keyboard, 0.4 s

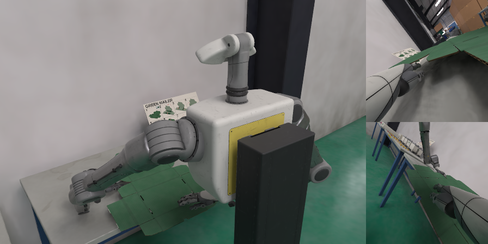R 53 950 1164, -25 97 6, -94 -25 21, 39, tips 30 105 101, 28 155 104, 5 165 110, -19 156 106. L -369 948 1320, 24 91 35, -52 42 -74, 40, tips 30 -105 101, 28 -155 105, 5 -166 110, -19 -157 105. Base. Camera 1726, -1 39 92, 100 3 0

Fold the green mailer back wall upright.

R> a40 r14 w56 l3 L> x1 index 1 0 -1 B 0 0 -0.1
